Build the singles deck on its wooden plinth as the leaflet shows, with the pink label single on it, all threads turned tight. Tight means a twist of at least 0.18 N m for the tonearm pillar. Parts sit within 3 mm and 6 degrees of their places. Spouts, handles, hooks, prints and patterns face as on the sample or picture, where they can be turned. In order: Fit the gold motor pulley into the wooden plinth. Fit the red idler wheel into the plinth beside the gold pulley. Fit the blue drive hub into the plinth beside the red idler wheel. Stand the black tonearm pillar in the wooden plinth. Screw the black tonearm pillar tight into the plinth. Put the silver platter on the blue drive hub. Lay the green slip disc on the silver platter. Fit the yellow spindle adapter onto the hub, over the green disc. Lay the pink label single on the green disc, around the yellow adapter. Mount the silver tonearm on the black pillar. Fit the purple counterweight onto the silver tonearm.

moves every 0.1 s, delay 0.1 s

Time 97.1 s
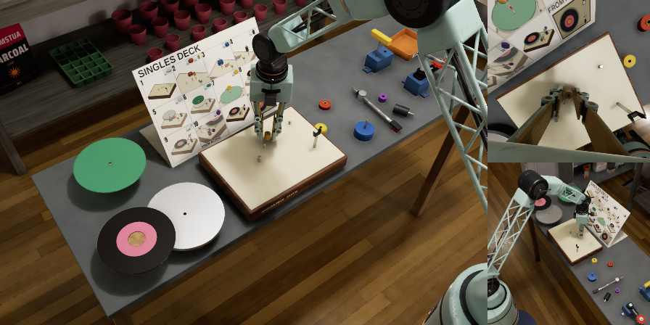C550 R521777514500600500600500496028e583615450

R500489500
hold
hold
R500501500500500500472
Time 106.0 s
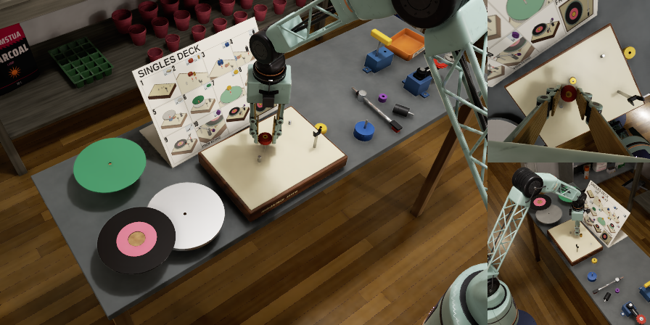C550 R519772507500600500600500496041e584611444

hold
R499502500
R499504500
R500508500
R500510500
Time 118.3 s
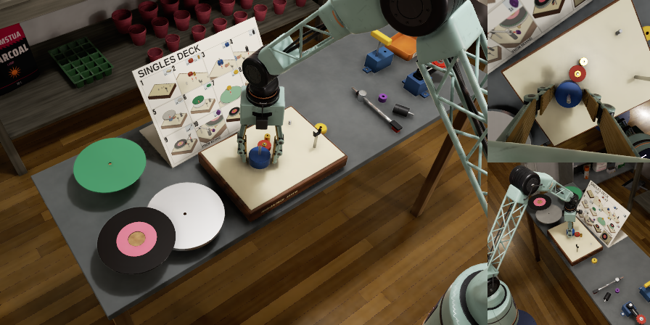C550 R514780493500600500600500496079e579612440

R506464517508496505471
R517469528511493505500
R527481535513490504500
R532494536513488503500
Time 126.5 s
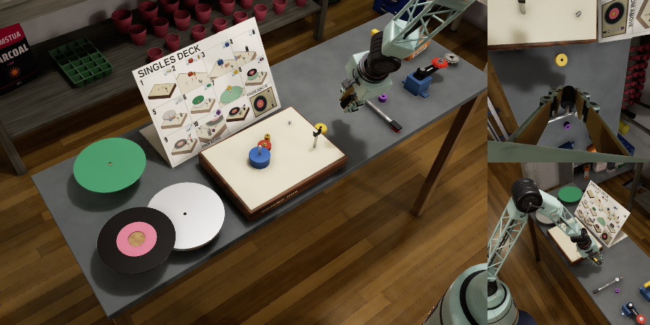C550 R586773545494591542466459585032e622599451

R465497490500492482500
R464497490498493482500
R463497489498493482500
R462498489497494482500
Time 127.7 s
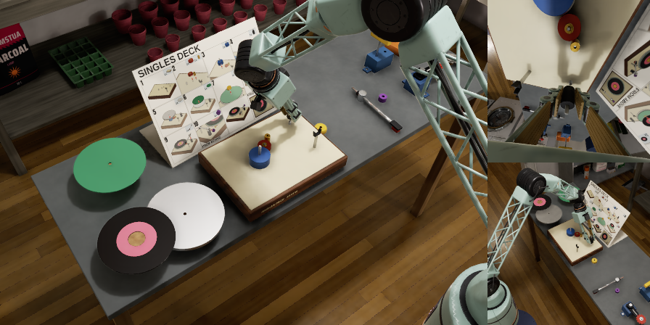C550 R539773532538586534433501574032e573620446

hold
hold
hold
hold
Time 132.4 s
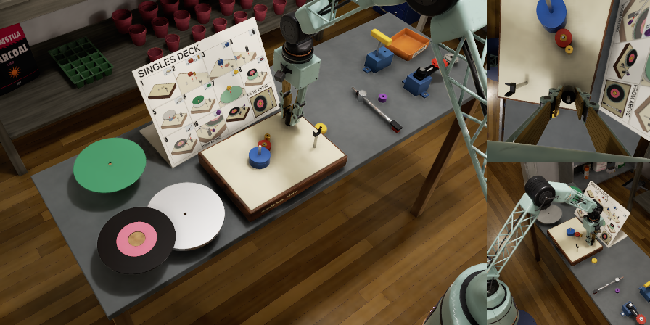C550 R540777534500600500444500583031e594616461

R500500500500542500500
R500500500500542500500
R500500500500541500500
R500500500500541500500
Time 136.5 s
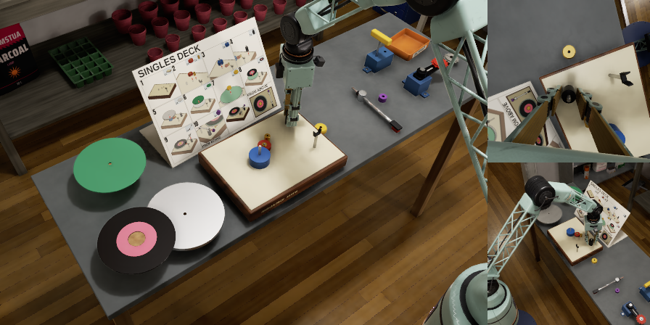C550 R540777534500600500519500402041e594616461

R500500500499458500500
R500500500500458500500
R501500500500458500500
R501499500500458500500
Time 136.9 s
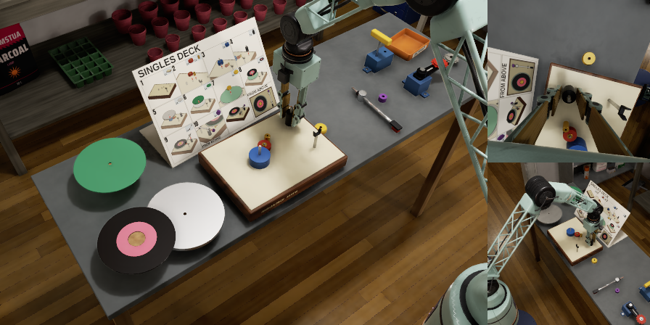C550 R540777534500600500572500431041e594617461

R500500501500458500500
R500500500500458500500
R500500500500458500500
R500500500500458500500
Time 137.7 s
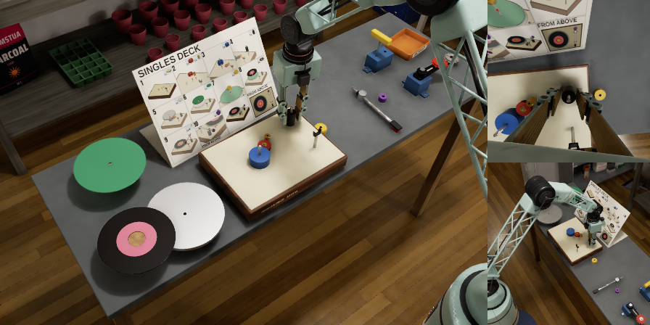C550 R541777534500600500590500544041e594616461

R500500500500458500500
R500500500500458500500
R500500500500458500500
R500500500500458500500
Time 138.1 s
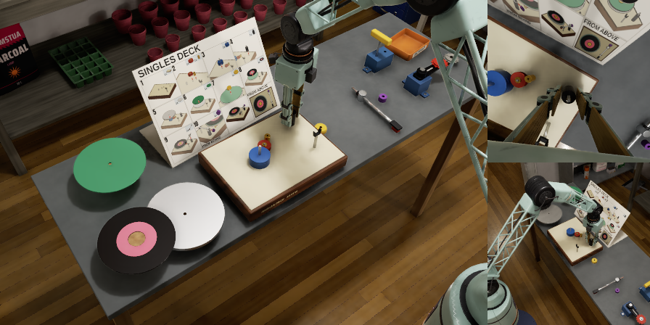C550 R541777534500600500548500588041e594616461

R500500500500458500500
R500500500500458500500
R500500500500458500500
R500500500500458500500
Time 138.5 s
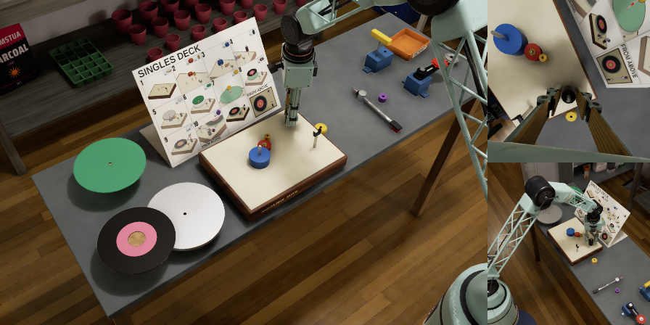C550 R541777534500600500489500599041e594616461

R500500500500458500500
R500500500500458500500
R500500500500459500500
R500500500500458500500
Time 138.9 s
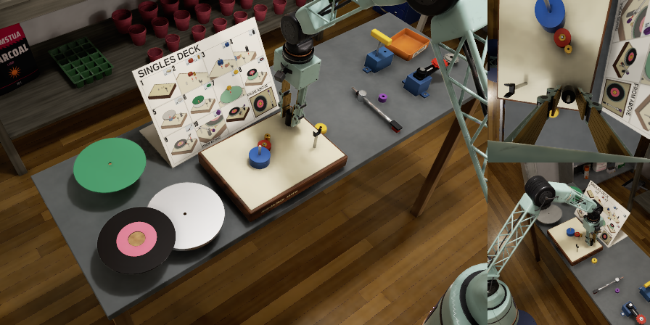C550 R541777534500600500434500575041e594616461

R500500500500458500500
R500500500500458500500
R500500500500458500500
R500500500500458500500
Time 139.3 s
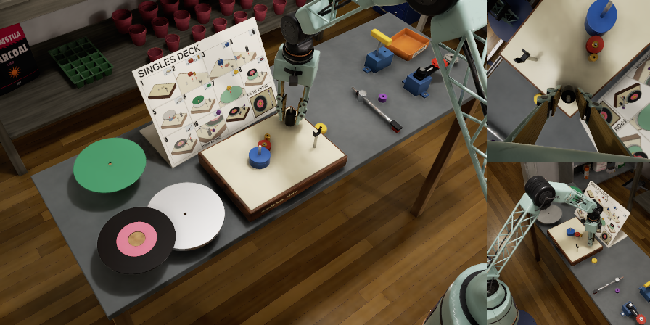C550 R541777534500600500403500524041e594616461

R500500500500458500485
R500500500500479500500
R500500500500512500500
R500501500500535500500
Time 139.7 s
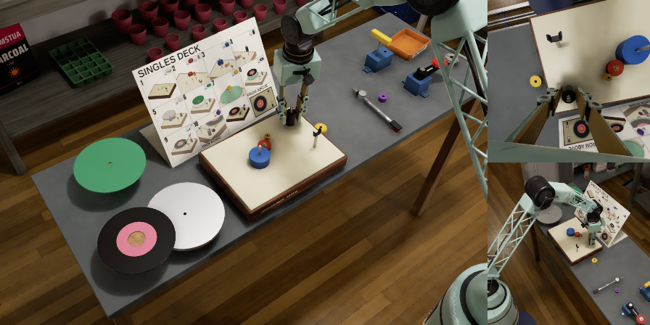C550 R541777534500600500404500473036e594616461

R500500500500542500500
R500500500500542500500
R500500500500542500493
R500500500500542500504
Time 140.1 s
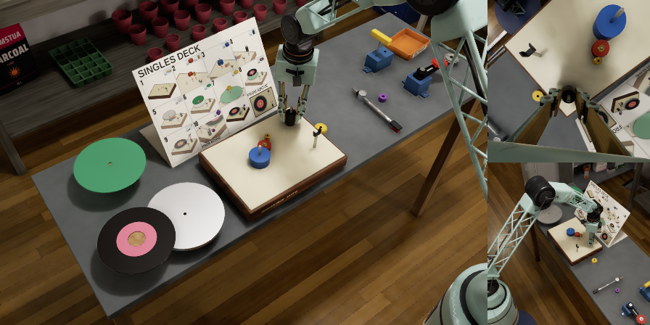C550 R541777534500600500404500527031e594616461

R499500500500542500500
R499500500500542500500
R499500500500542500500
R500500500500541500500
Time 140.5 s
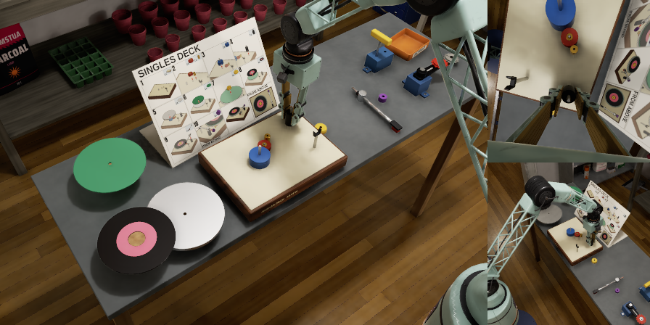C550 R541777534500600500437500577031e594616461

R499500500500541500500
R499500500500542500500
R499500500500542500500
R499500500500541500500
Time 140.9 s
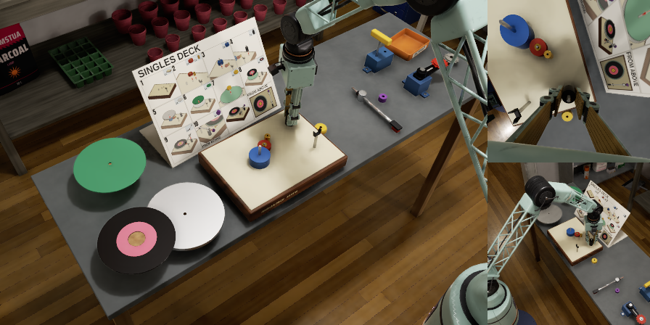C550 R541777534500600500492500600031e594616461

R499500500500541500500
R499500500500542500500
R499500500500542500500
R499500500500542500500
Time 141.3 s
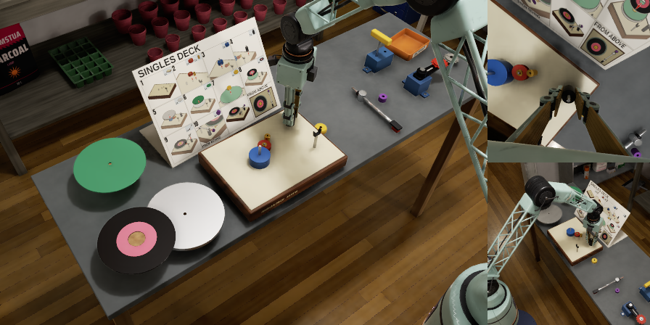C550 R541777534500600500549500587031e594617461

R499500500500541500500
R499500500500541500500
R499500500500542500500
R500500500500542500500
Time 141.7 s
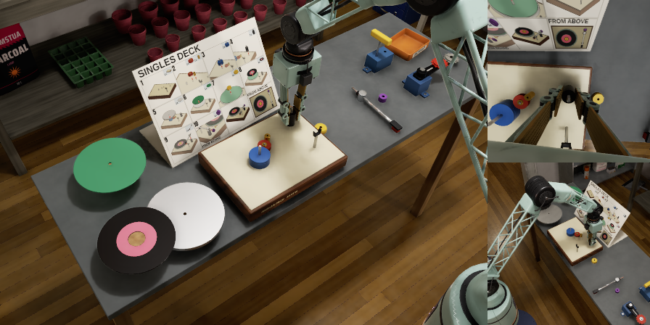C550 R541777534500600500590500544031e594617461

R500500500500541500500
R500500500500541500500
R499500500500542500500
R500500500500542500500
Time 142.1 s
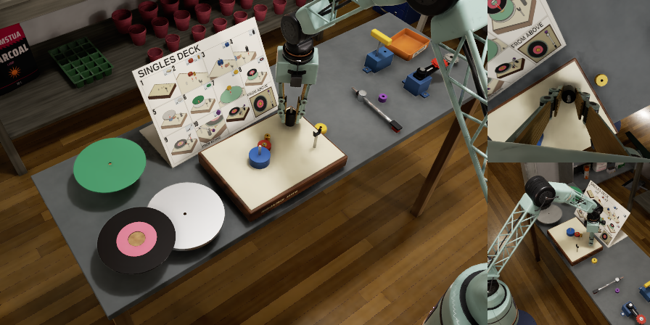C550 R541777534500600500599500485031e594616461

R500500500500542500500
R500500500500542500500
R500500500500541499500
R500500500500541500500
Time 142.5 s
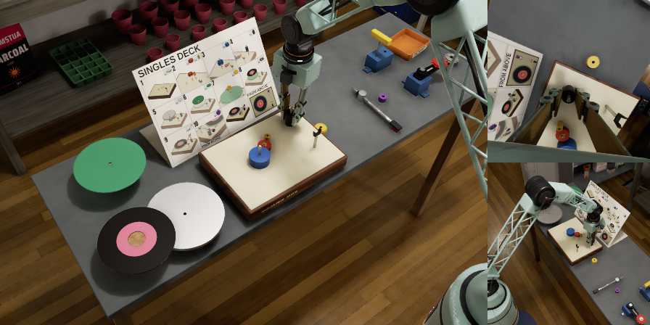C550 R541777534500600500573500431031e594616461

R500500500500542500500
R500500500500542500500
R500500500500542500500
R500500500500541500500
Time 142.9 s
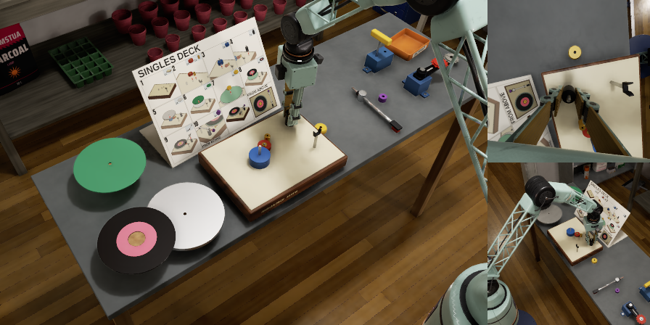C550 R541777534500600500521500402031e594616461

R500500500500541500500
R500500500500542500500
R500500500500541500510
R500500500500528500509
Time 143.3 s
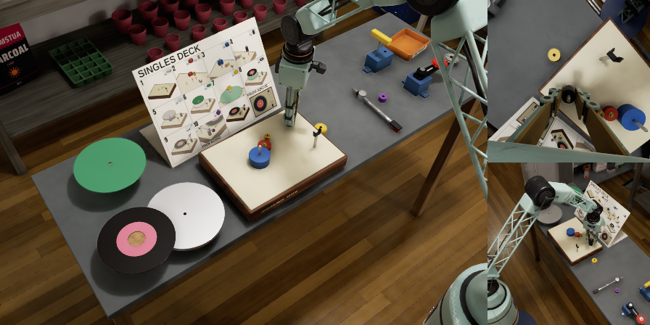C550 R541777534500600500462500407031e594616461

R500500500500512500500
hold
hold
hold
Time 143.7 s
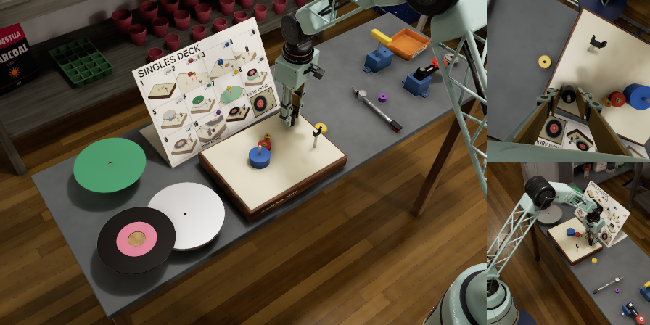C550 R541777534500600500440500420041e594617461

R500500500500483500500
R500500500500466500500
R500500500500458500500
R500500500500458500500
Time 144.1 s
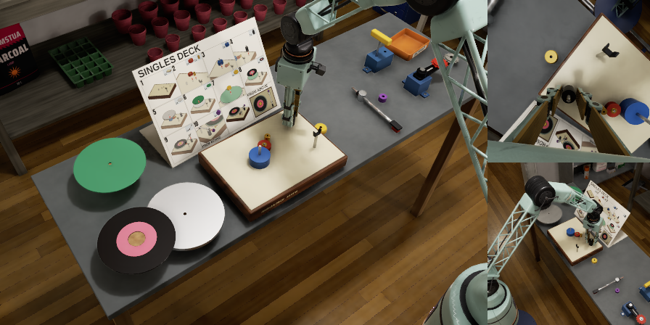C550 R541777534500600500467500406041e594617461

R500500500500458500500
R500500500500458500500
R500500500500458500500
R500500500500458500500
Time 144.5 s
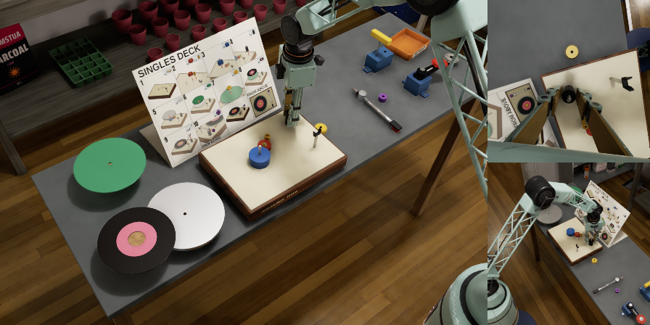C550 R540777534500600500527500404041e594616461

R500500500500458500500
R500500500500458500500
R500500500500458500500
R500500500500458500500
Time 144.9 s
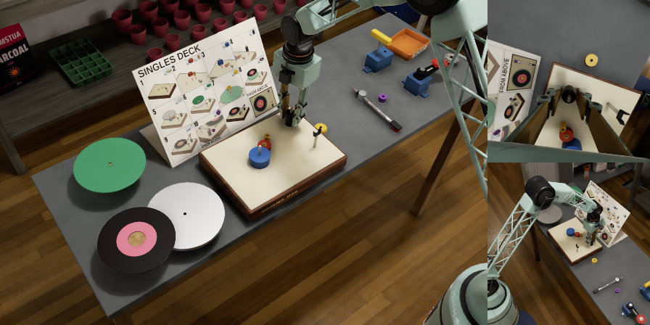C550 R540777534500600500577500437041e594616461

R500500500500458500500
R500500500500458500500
R500500500500458500500
R500500500500458499500
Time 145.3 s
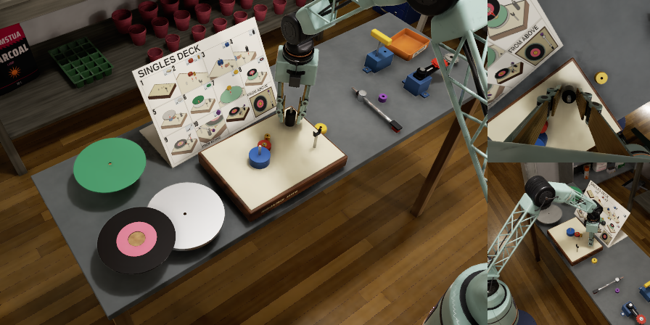C550 R540777534500600500600500493041e594616461

R500500500500458499500
R500501500500458500500
R500500500500458500500
R500500500500458500500
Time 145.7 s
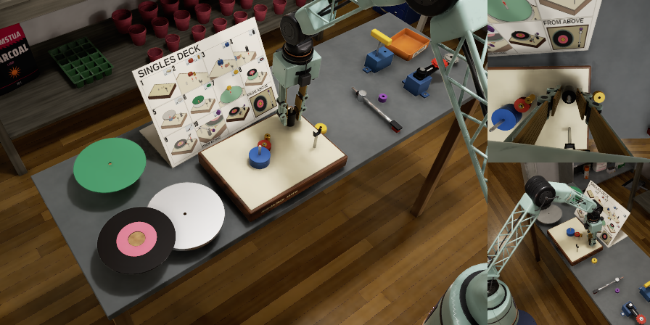C550 R541778534500600500586500551041e594617461

R500500500500459500500
R501500500500459500500
R500500500500458500500
R500500500500458500500
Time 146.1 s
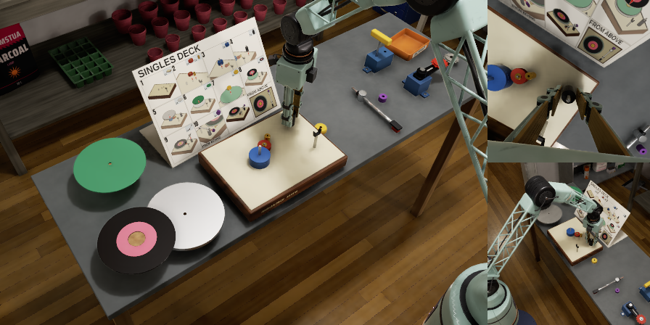C550 R541777534500600500542500591041e594617461

R500500500500458500500
R500500500500458500500
R500500500500458500500
R500500500500458500500
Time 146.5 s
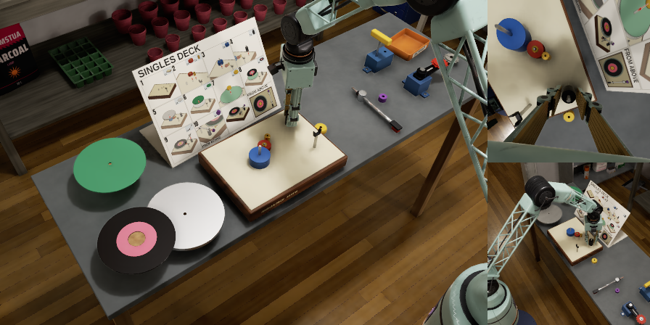C550 R541777534500600500482500598041e594616461

R500500500500458500500
R500500500500458500500
R500500500500458500500
R500500500500458500500
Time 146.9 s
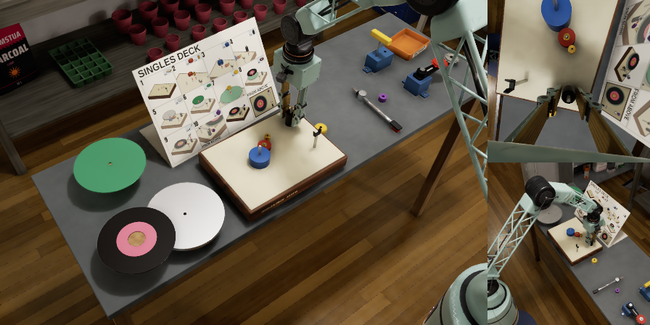C550 R541778534500600500429500570041e594617461

R500500500500458500500
R500500500500458500500
R500500500500458500500
R500500500500458500500
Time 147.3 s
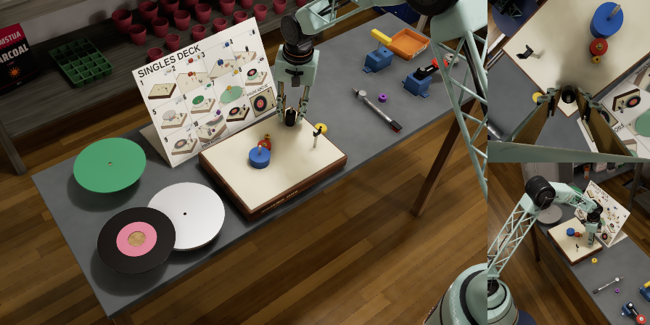C550 R541777534500600500401500517041e594617461

R500500500500459500485
R500500500500479500500
R500500500500512500500
R500501500500535500500
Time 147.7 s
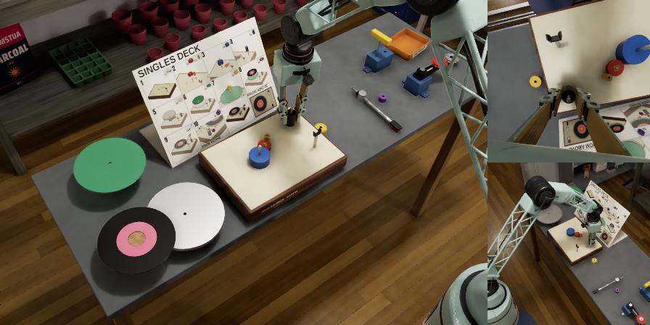C550 R541777534500600500403500476032e594617461

R500501500500542500500
R500501500500542500493
R500501500500542500504
R500501500500542500500
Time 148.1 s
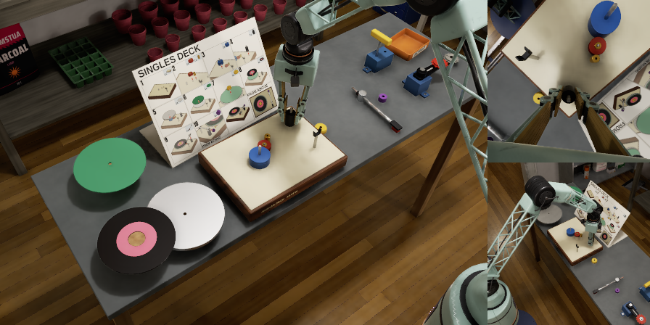C550 R541777534500600500406500534031e594617461

R500501500500542500500
R500501500500542500500
R500501500500541500500
R500501500500541500500
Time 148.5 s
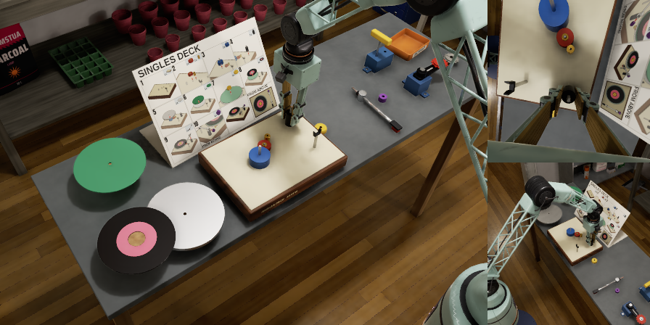C550 R541777534500600500443500582031e594617461

R500501500500542500500
R500501500500542500500
R500501500500542500500
R500501500500541500500
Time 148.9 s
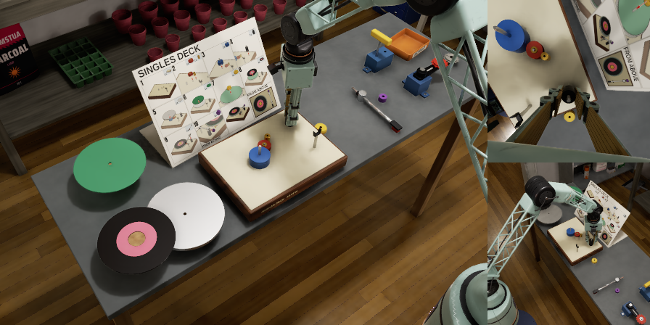C550 R541777534500600500499500600031e594617461

R500501500500541500500
R500501500500542500500
R500501500500542500500
R500501500500541500500
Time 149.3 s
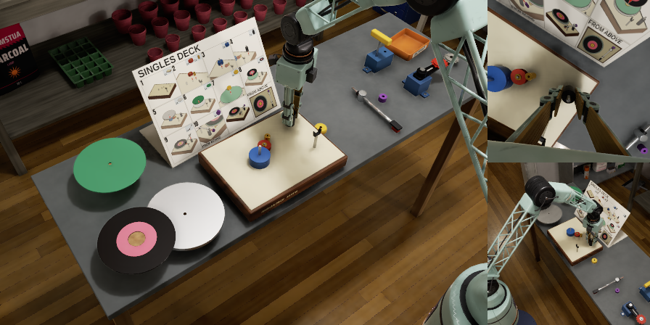C550 R541777534500600500556500583031e594617461

R500501500500541500500
R500501500500541500500
R500501500500542500500
R500501500500542500500
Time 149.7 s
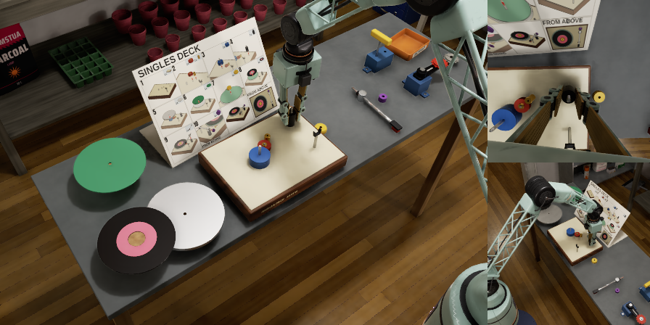C550 R541778534500600500593500537031e594617461

R500501500500542500500
R500501500500541500500
R500501500500541500500
R500501500500542500500
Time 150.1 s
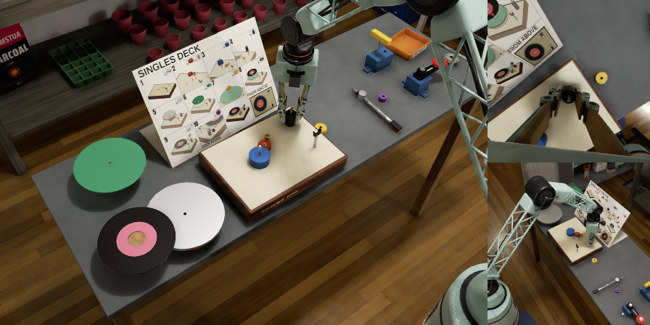C550 R541778534500600500597500478031e594617461

R500501500500542500500
R500501500500541500500
R500501500500541500500
R500501500500542500500
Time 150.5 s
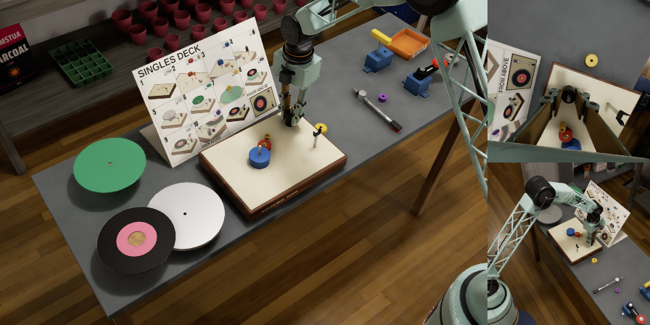C550 R541778534500600500568500426031e594617461

R500501500500542500500
R500501500500542500500
R500501500500541500500
R500501500500541500500
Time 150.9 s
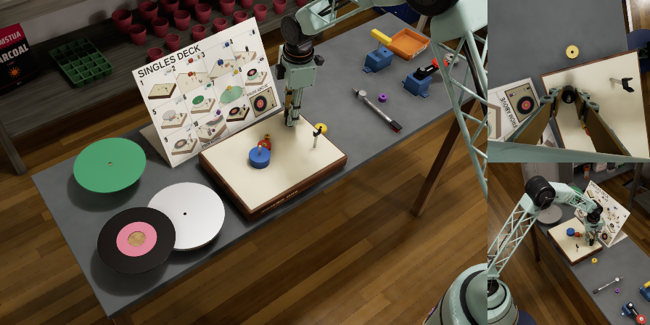C550 R541778534500600500513500401031e594617461

R500501500500542500500
R500501500500542500500
R500501500500541500510
R500501500500528500509
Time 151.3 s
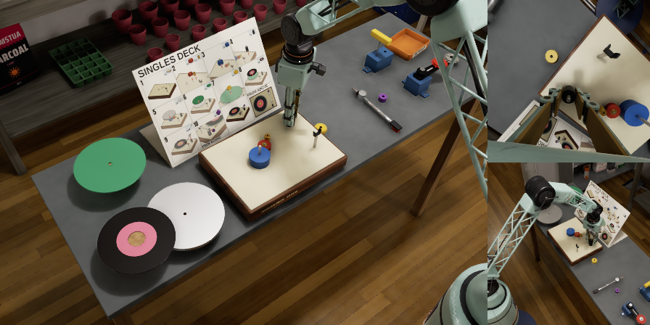C550 R541778534500600500455500411031e594617461

hold
R500501500500502500500
hold
hold
